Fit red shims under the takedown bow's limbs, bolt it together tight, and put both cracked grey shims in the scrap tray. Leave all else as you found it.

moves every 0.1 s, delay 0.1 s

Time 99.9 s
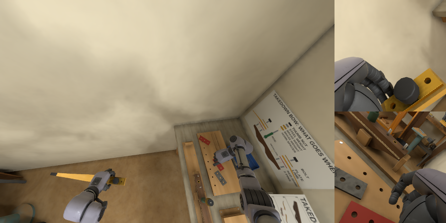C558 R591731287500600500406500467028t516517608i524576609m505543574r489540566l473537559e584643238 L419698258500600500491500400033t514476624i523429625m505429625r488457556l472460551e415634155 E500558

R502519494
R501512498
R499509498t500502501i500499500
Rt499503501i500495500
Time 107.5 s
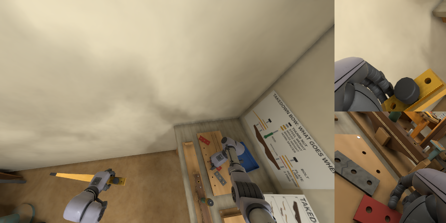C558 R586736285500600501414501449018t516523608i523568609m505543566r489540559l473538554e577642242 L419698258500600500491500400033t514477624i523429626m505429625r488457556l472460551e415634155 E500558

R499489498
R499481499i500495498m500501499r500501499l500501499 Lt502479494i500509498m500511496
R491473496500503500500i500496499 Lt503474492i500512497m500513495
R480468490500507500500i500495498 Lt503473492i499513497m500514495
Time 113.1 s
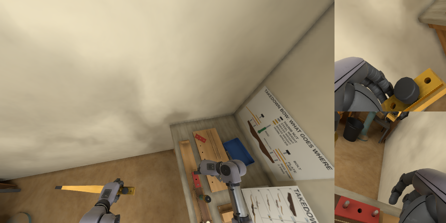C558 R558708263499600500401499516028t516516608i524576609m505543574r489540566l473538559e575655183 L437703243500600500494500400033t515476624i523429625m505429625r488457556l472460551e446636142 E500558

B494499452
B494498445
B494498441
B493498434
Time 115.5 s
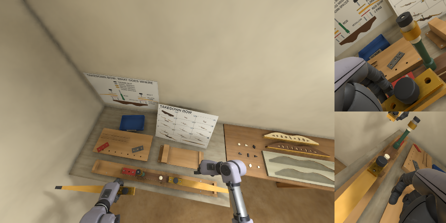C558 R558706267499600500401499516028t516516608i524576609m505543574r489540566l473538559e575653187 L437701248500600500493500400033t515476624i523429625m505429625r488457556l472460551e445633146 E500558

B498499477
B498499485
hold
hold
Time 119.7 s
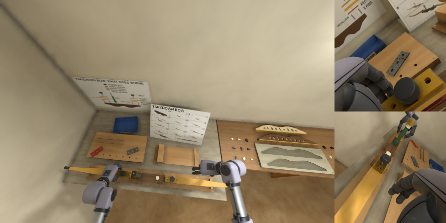C558 R556710266500600500401500513096t515489623i526605624m505605625r489540566l473538559e575657186 L423722266500600500490500400033t515476624i523429625m505429625r488457556l472460551e429651165 E500558

hold
Rt500499500 L500500500
L500502500
L500505500
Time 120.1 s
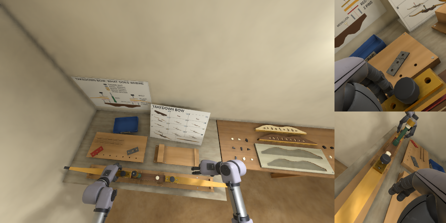C558 R556710266500600500401500513096t515487623i526606624m505606625r489540566l473538559e575657186 L423722266500600500490500400033t515476624i523429625m505429625r488457556l472460551e429651165 E500558

L500506500
L500505500t501487497i500506499m500507498
Lt500498500i500501500m500501500
Lt500501500i500499500m500499500
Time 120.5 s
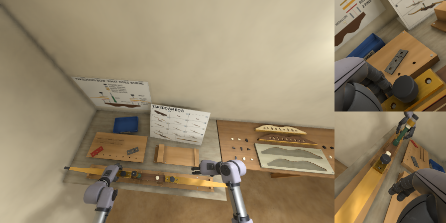C558 R556710266500600500401500513096t515488623i526606624m505606625r489540566l473538559e575657186 L423724266500600500490500400036t515479624i523428626m505428625r488457556l472460551e429651166 E500558

hold
Li500499500m500499500
Lt500501500i500499500m500499500
Lt500504500i500496500m500496500
Lt500509500i501493500m500492500r500502504l500501503
Lt500506500i501495500m500494500r500503506l500501504
Lm500498500r500503507l500501504
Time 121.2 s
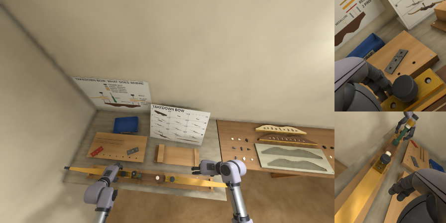C558 R556710266500600500401500513096t515488623i526606624m505606625r489540566l473538559e575657186 L423724266500600500490500400050t515485624i523421626m505420625r488459559l473461554e429652166 E500558

Lr500501506l500501504
Ll500501504
L500495500r500499502
L500482500r500500501l500501502
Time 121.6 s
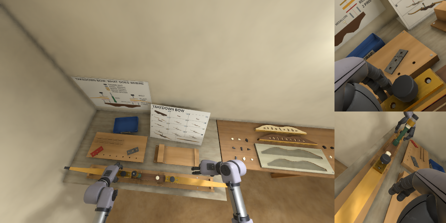C558 R556710266500600500401500513096t515488623i526606624m505606625r489540566l473538559e575657186 L423724266500600500490500400050t514486624i523421626m505421625r489460565l473462558e429651166 E500558

L499470500r500500501
L499466500
L500471500500500499500
L501485500
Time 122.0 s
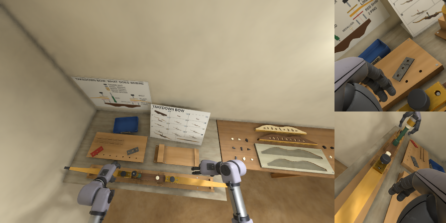C558 R556710266499600500401499513096t515488623i526606624m505606625r489540566l473538559e575657186 L423711266500600500490500400050t514486624i523421626m505421625r489460566l473463559e425649162 E500558

L500496500
hold
hold
B499501500
B493505501
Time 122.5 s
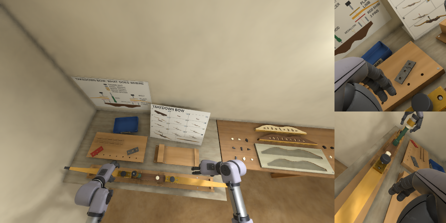C558 R556710266500600500401500513096t515488623i526606624m505606625r489540566l473538559e575657186 L423710266500600500490500400050t514486624i523421626m505421625r489460566l473463559e424649162 E500558

B484511501
B474517502
B465523502
B457528503
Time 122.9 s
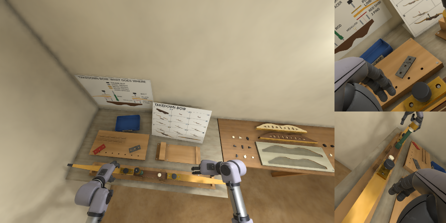C558 R550705266500600500401500513096t515488623i526606624m505606625r489540566l473538559e568652184 L417705266500600500491500400050t514486624i523421626m505421625r489460566l473463559e417643159 E500558

B453532503
B448535504
B445537504
B443538504
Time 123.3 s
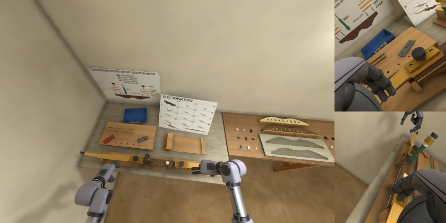C558 R551708268500600500401500513096t515488623i526606624m505606625r489540566l473538559e568656185 L418708268500600500490500400050t514486624i523421626m505421625r489460566l473463559e417647161 E500558

B445536503
B448534503
B452531503
B458528503
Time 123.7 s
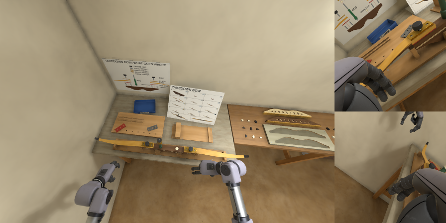C558 R552705265500600500401500513096t515488623i526606624m505606625r489540566l473538559e569652183 L419705265501600500490500400050t514486624i523421626m505421625r489460566l473463559e418644159 E500558

B465523503
B473518502
B483512501
B492506500
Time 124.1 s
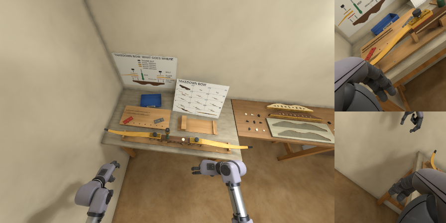C558 R551706264499600500401500514096t515488623i526606624m505606625r489540566l473538559e569653184 L418706264500600500490500400050t514486624i523421626m505421625r489460566l473463559e418645161 E500558

hold
hold
hold
hold
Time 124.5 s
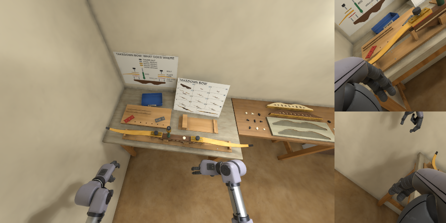C558 R557708266500600500401500514096t515488623i526606624m505606625r489540566l473538559e575655186 L424707267501600500490500401050t514486624i523421626m505421625r489460566l473463559e424646164 E500558

hold
R502499510500508500500t500503501i499493501m500497500
R504499520500516500500t500506501i499490501m500494500
R505498525500519500500t500509501i499488501m500491500
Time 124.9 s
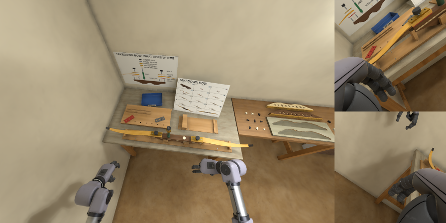C558 R558708270499600500403500525095t515491624i525599625m505603625r489540566l473538559e576655188 L423707267500600500490500401050t514486624i523421626m505421625r489460566l473463559e424646163 E500558

R504498524500519500500t500510500i499490500m500490500
R504499523501519500500t500510500i499490500m500489500
R504499524501519500500t500510500i499490500m500489500
R504498524500519499500i500495500m500489500
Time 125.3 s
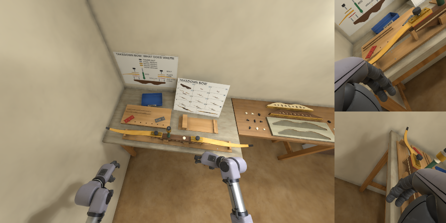C558 R559707280499600500414499551069t515504624i524585625m505590625r489540566l473538559e574656191 L423708267500600500490500401050t514486624i523421626m505421625r489460566l473463559e424646163 E500558

R504498525500519499500t500506500i500497500m500495500
R504499524501519500500t500505500m500496500
R505498524501519500500t500501500m500499500
R505498523500520499500t500505500i500497500m500497500r500500499l500500499
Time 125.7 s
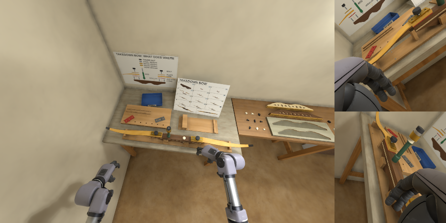C558 R562706291499600500432500573058t515510624i524583625m505583625r489540566l473538559e570657195 L423708267500600500490500401050t514486624i523421626m505421625r489460566l473463559e424646163 E500558

R504498524500519499500t500501500i500499500m500499500r500500501l500500501
R504499524501519500500t500503500i500499500m500499500r500500501l500500501
R504498524501519500500t499500500i500501500
R504498523500519499500t499500500
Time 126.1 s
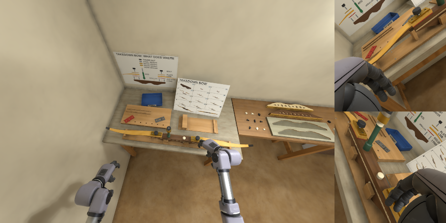C558 R564706301499600500456499590054t515512624i524581625m505582625r489540567l473538560e564658201 L423707267500600500490500401050t514486624i523421626m505421625r489460566l473463559e424646163 E500558

R504499523500519499500t500499500
R504499524500519499500
R504498524500519499500t501500500
R504498525500519499500
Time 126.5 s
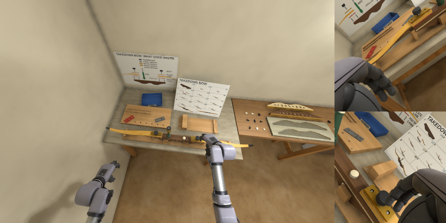C558 R566705311499600500483500598055t515511624i524582625m505582625r489540567l473538560e558658209 L423707267500600500490500401050t514486624i523421626m505421625r489460566l473463559e424646163 E500558

R504499524500519499500
R504499524501519499500
R504498522501518500500
R502499513500511500500
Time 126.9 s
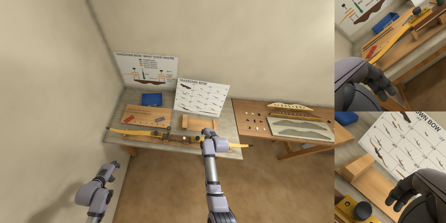C558 R567704321499600500510500599055t515512624i524582625m505582625r489540567l473538560e553656217 L423707267500600500490500401050t514486624i523421626m505421625r489460566l473463559e424646163 E500558

R501500505
hold
hold
R501512499
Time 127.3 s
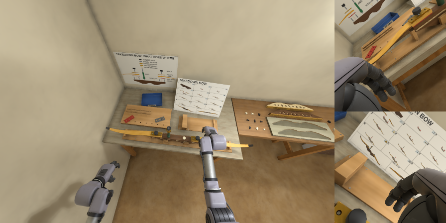C558 R568704322500600500514500599055t515512624i524582625m505582625r489540567l473538560e552656219 L423707267500600500490500401050t514486624i523421626m505421625r489460566l473463559e424646163 E500558

R501524499500500499500
R501528498
R500523499
R501520500
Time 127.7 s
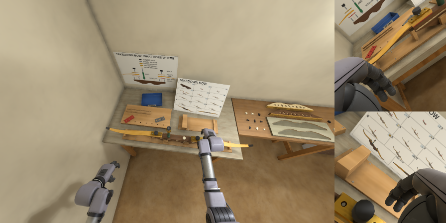C558 R568715322500600500514500599055t515512624i524582625m505582625r489540567l473538560e553656219 L423707267500600500490500401050t514486624i523421626m505421625r489460566l473463559e424646163 E500558

R501516500
R500514500
R500513500
R500509500
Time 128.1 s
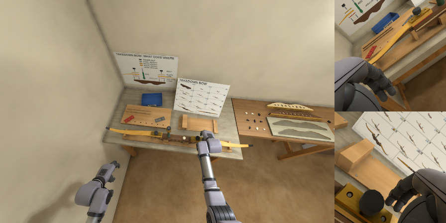C558 R568721322500600500514500599055t515512624i524582625m505582625r489540567l473538560e553655220 L423707267500600500490500401050t514486624i523421626m505421625r489460566l473463559e424646163 E500558

hold
hold
Rt500502500i500498500m500498500
Rt500505500i500495500m500495500
Rt500509500i499492500m500492500
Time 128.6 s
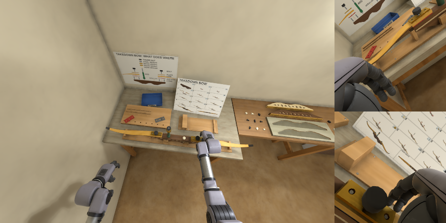C558 R568722322500600500514500599051t515513624i523580625m505580625r489540567l473538560e553655220 L423707267500600500490500401050t514486624i523421626m505421625r489460566l473463559e424646163 E500558

Rt500511500i499490500m500490500
Rt500505500i500497500m500497500r500500499l500500499
Rt501519496i499491498m500491497r500500497l500500498
Rt503534487i499483495m500484493l500500497
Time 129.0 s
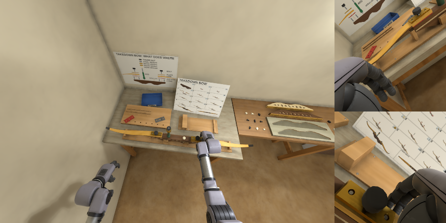C558 R568722322500600500514500599034t515523624i523572625m505572625r489540565l473538559e553655220 L423707267500600500490500401050t514486624i523421626m505421625r489460566l473463559e424646163 E500558

Rt505543480i498477493m500478491r500500497
R500499501t505541481r500500497l500500498
R500495501t505541481i498475492m500476491r500500497l500500498
R500492500t504538484i498477493m500478492r500500497l500500498
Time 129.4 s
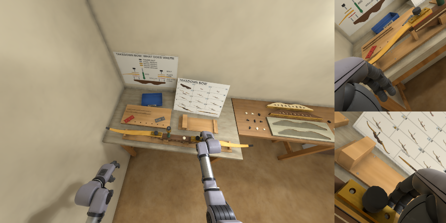C558 R568722322500600500514500599031t515525624i523572625m505572625r489540561l473538556e553655220 L423707267500600500490500401050t514486624i523421626m505421625r489460566l473463559e424646163 E500558

R500494500t504531488i499482495m500482494r500500497l500500498
R500497500t503524493i499486497m500486496l500501498
Rt502516496i499490498m500490497r500501497l500501498
Rt501507498i500495499m500495498l500501498
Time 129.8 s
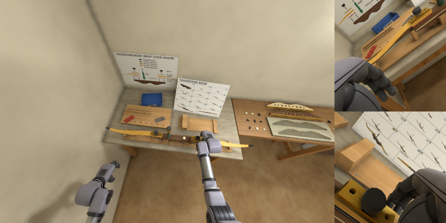C558 R568720322500600500514500599032t515524624i523571625m505571625r488540558l473539553e553656220 L423707267500600500490500401050t514486624i523421626m505421625r489460566l473463559e424646163 E500558

Rt501503499i500498499m500497499r500501497l500501498
Rt501505499i500497500r500502499
R501499501t501513497i499493499m500493498r500501501
Rt502526493i499487497m500488496l500500501
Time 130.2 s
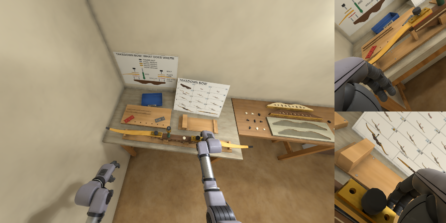C558 R568720322500600500514500599034t516522624i523571625m505571625r488542556l472540551e553656220 L423707267500600500490500401050t514486624i523421626m505421625r489460566l473463559e424646163 E500558

Rt504538486i498481495m500482493
Rt504536486l500501500
Rt503534487r500501499
Rt503531489i499483495m500484494l500500499
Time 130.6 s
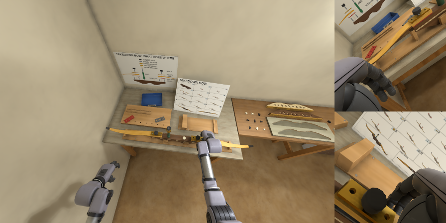C558 R568720322500600500514500599032t515524624i523571625m505571625r488542557l472540552e553655220 L423707267500600500490500401050t514486624i523421626m505421625r489460566l473463559e424646163 E500558

Rt502526492i499485496m500486495
Rt502521494i499488497m500488496l500500499
Lt500502501i500497501m500503499
Lt500510501i501489501m500517490
